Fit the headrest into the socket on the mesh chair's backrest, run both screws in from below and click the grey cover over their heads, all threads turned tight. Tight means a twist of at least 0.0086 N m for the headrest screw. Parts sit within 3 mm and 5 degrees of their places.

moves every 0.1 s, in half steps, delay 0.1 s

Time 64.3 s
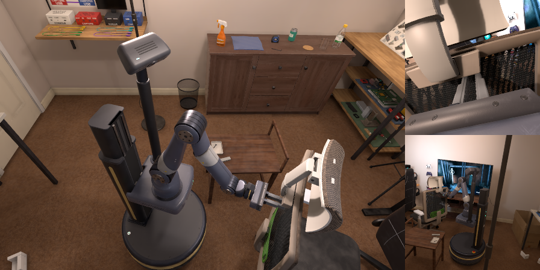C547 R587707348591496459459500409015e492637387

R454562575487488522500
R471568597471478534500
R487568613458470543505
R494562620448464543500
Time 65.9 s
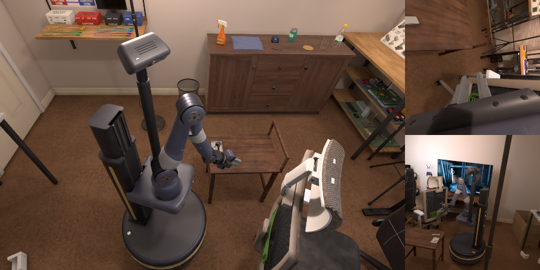C547 R557755433574563524558422522020e492637411

R478560605449428515500
R483562608454428514500
R484564612455426513500
R484568621455422513500
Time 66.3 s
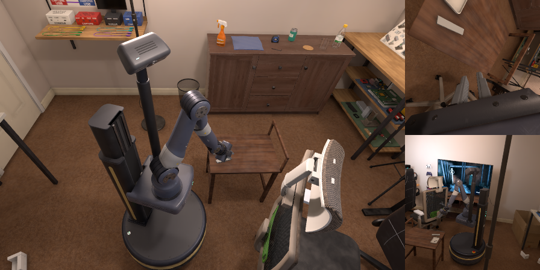C547 R552769456550581530538448576020e497642422

R479568625458422513500
R468568627459422514500
R459570629461420516500
R453568622464420516500
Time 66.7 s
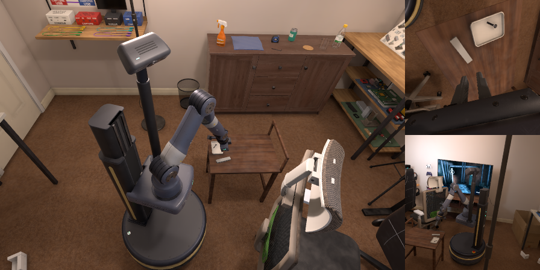C547 R547784483524594523488479597020e504654441

R445562610466422516500
R443552593471432515500
R452538566479448513500
R472520535490472506500
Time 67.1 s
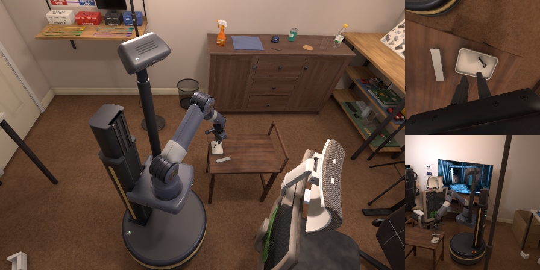C547 R536798507503600504437499578020e504672462

R492504509497492503500
hold
hold
hold
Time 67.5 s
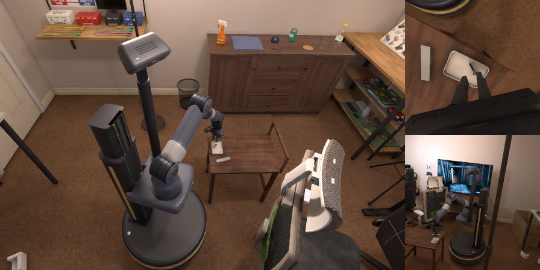C547 R532801512500600499427500569020e503677466

hold
hold
R502498499
hold
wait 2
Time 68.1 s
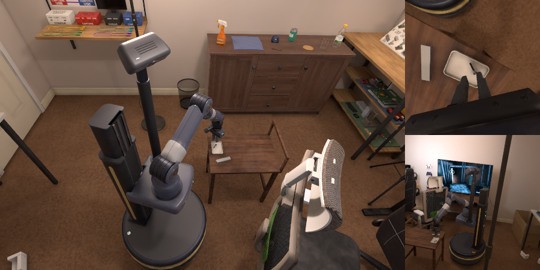C547 R533801512500600500428500569020e503677466

R500518500501500499493
R503538500
R503552500
R503556503
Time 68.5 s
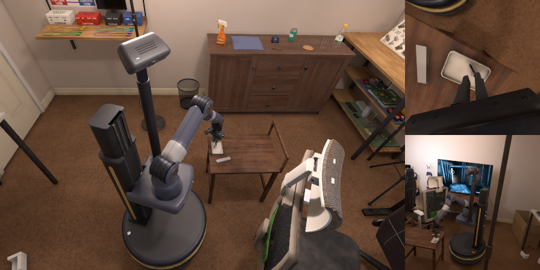C547 R533806512500600500428500569013e504680467

R501550501
R500538500
R500524500
R499518499
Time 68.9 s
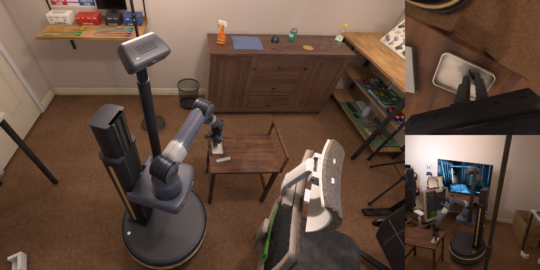C547 R533817513500600500428500569013e506688470

R500508500
hold
hold
R499498499500500500487
hold
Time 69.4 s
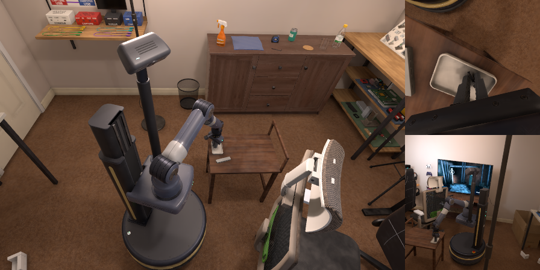C547 R533818513500600500428500569013e507690471

hold
hold
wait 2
R501496499500504500500
R501494499500510500500
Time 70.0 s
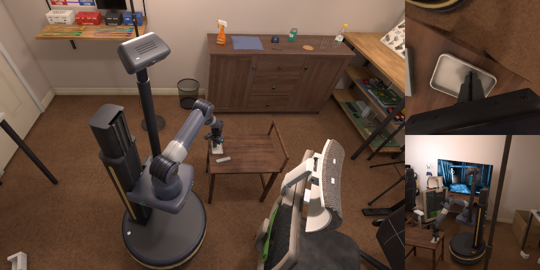C547 R533818513500600500428500569004e507690471

R500496500500516500500
R499500499500518500500
R499502499500514500500
R499502499
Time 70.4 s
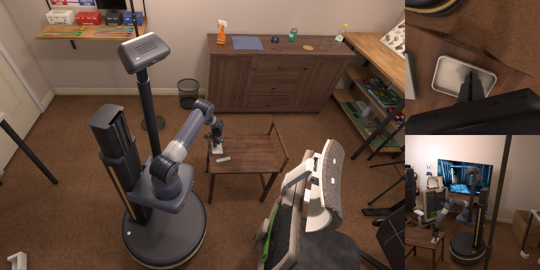C547 R534818513500600500435500576004e507690471

R500500500501502499500
R500500500501500499519
R499500499500500500500
hold
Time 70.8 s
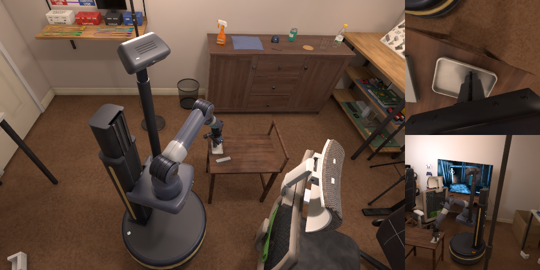C547 R534818513501600500438500578006e507690471

hold
hold
hold
hold
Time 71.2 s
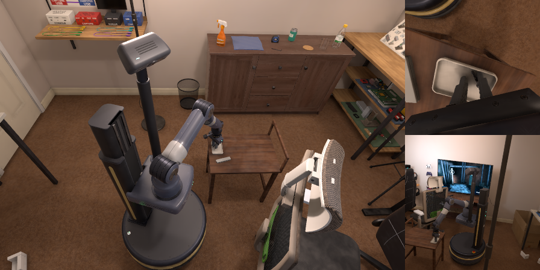C547 R533819513500600500438500578023e507690471

hold
R509496508
R519496515
R520498514
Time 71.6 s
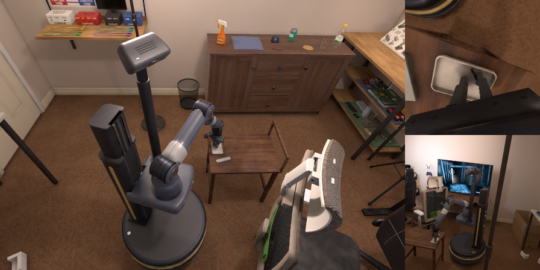C547 R535818514500600500438500578023e507691471

R516498512
R509498508
R504500502
hold
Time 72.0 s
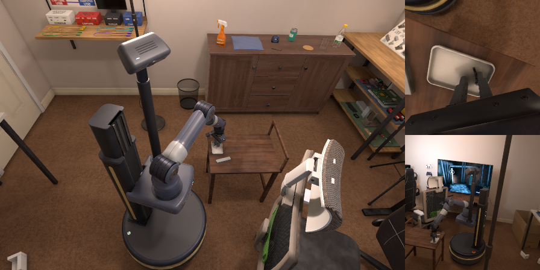C547 R538818516500600500438500578023e508693471

hold
R500498500500500500477
hold
hold
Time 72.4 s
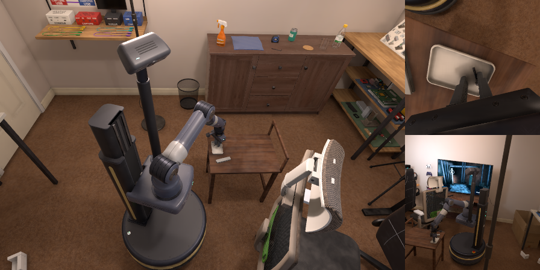C547 R538818516500600500438500578018e508694471

hold
hold
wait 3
R499498499500500500511
hold
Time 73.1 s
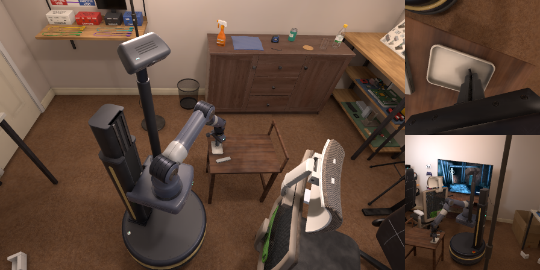C547 R538818516500600500438500578004e508694471

hold
hold
R499486499
R497464497
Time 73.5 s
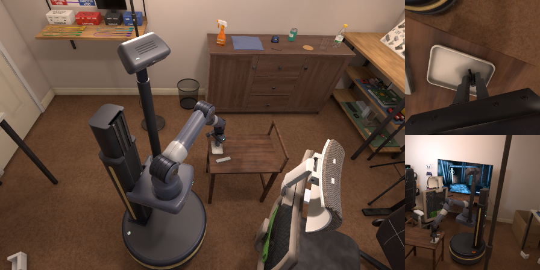C547 R538818516500600500438500578015e508694471

R492446494500500500505
R484440488
R478442482
R477450480
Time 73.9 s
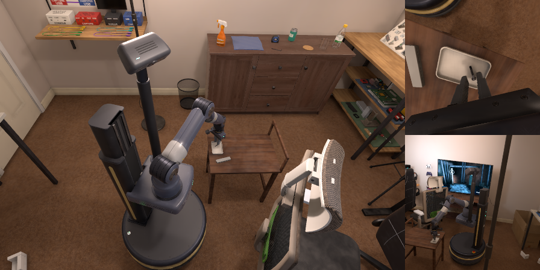C547 R536808515500600500438500578020e506685469

R481464485
R491482492
hold
hold
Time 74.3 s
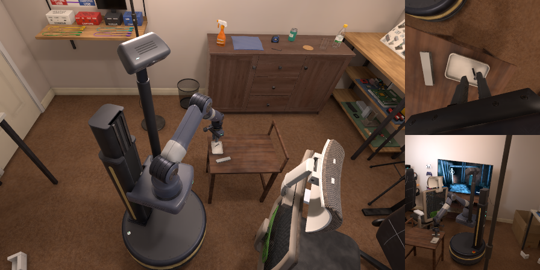C547 R533800512500600500438500578020e503677466

R507518505500502500493
R516538510
R519550513
R519554513501502499500
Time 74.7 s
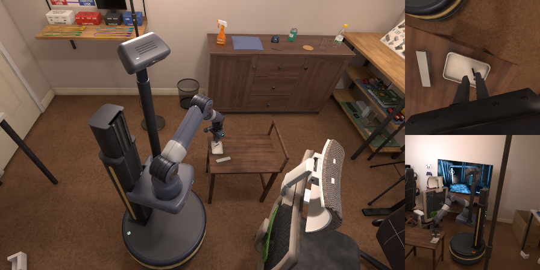C547 R534805513500600500438500579013e505681468

R512550508
R505540503
R503528500
R501518499
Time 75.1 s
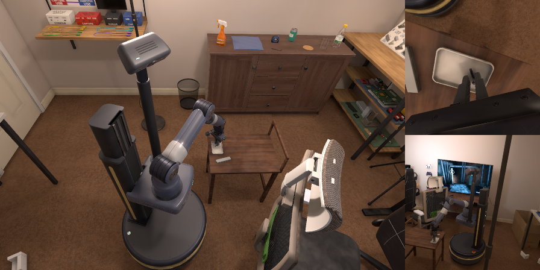C547 R537816515500600500439500579013e507691471

R500508500
hold
hold
R499498499500500500487
hold
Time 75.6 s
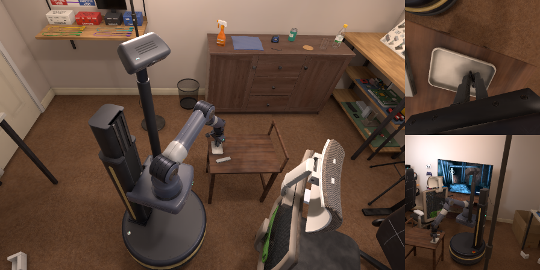C547 R537818515501600500439500579013e508693471

hold
hold
hold
hold
R499496499500506500500
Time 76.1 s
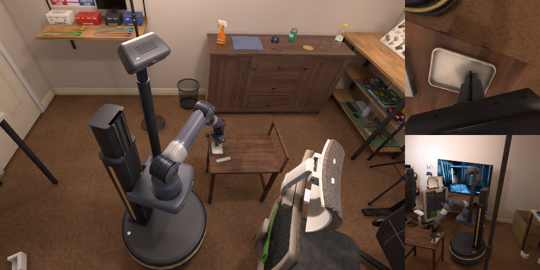C547 R537818515501600500439500579004e508693471

R497494497500512500500
R495496494501516501500
R493500495501516501500
R496500498500512500500
